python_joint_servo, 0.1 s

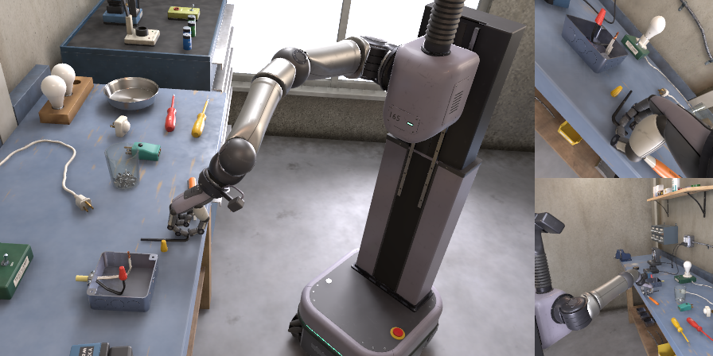R joints 101 10 55 48 83 60 -92, 704 -104 897, 8 9 -99, 76 -65 0, 0, tips 15 30 90, 16 43 91, 5 37 60, -9 34 54. Torso joints 724. Camera 1137 507 1612, -58 -54 -60, -72 70 7
arm.servo_j([1.764, 0.182, 0.961, 0.835, 1.451, 1.049, -1.611])
arm.gripper.move(0.000)
arm.move_thumb(0.015, 0.030, 0.090)
arm.move_index(0.016, 0.043, 0.091)
arm.move_middle(0.005, 0.037, 0.060)
arm.move_ring(-0.009, 0.034, 0.054)
torso.move(0.724)

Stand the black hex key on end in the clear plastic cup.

arm.servo_j([1.765, 0.181, 0.963, 0.832, 1.454, 1.051, -1.615])
arm.gripper.move(0.001)
arm.move_thumb(0.016, 0.034, 0.088)
arm.move_index(0.017, 0.039, 0.089)
arm.move_middle(0.005, 0.037, 0.058)
arm.move_ring(-0.009, 0.034, 0.052)
